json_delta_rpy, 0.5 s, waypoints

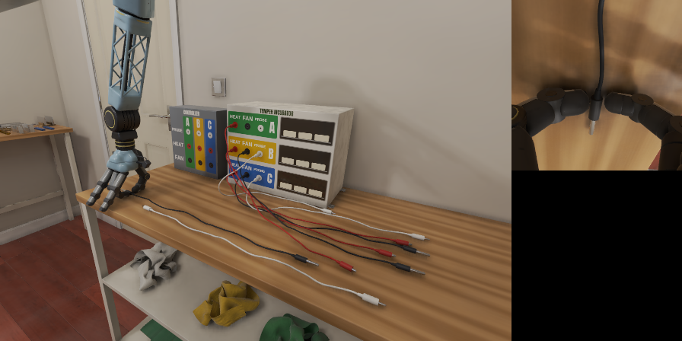R 517 495 823, 0 6 -100, -100 -9 0, 15, tips 0 -20 157, 30 122 159, 0 18 159, -30 125 157. Camera 39 -326 1222, 81 49 -33, 53 -85 3

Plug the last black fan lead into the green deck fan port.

{"arm": {"position": {"x": 0.1, "y": 0.2, "z": -3.2}, "rotation": {"roll": 0.0, "pitch": 0.1, "yaw": 0.0}, "grip": 0.00, "thumb": {"thumb_x": 0.0, "thumb_y": 7.9, "thumb_z": -2.8}, "index": {"index_x": 0.0, "index_y": 0.2, "index_z": -0.3}, "middle": {"middle_x": 0.0, "middle_y": -13.8, "middle_z": -5.8}, "ring": {"ring_x": 0.0, "ring_y": -3.0, "ring_z": 2.0}}}
